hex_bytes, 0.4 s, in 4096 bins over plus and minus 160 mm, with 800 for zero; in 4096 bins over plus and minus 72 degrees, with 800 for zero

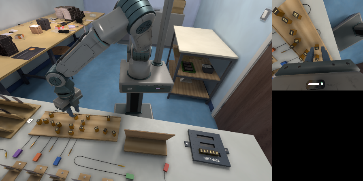R -273 523 404, 0 100 1, 46 0 89, 25. Base. Camera 1381, 4 66 75, 100 -6 0

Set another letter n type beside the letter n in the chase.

8337F680A800800800C54800800800
